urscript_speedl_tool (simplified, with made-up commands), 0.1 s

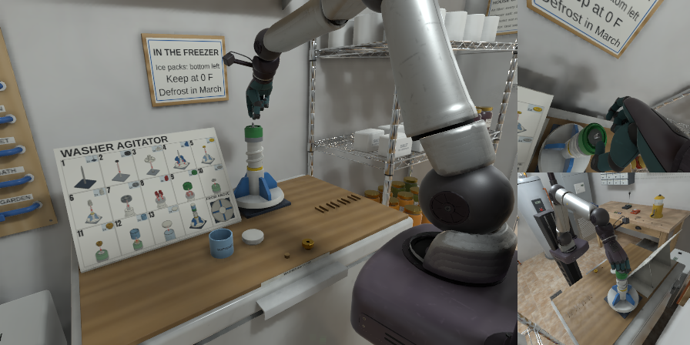R -23 138 909, -7 100 -2, -21 0 98, 26, tips 16 18 107, 16 75 108, 6 43 72, -10 40 64, -22 40 56. Base. Camera 432, -1 33 95, 100 4 0

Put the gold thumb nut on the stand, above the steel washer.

speedl(in_tool([0.000, 0.000, 0.000, 0.00, 0.00, 0.00]), a=5)
rq_move(186)
set_thumb([0.000, 0.000, 0.000])
set_index([0.000, 0.000, 0.000])
set_middle([0.000, 0.000, 0.000])
set_ring([0.001, -0.002, 0.010])
set_little([0.000, 0.000, 0.000])
set_base([0.000, 0.000, 0.00])
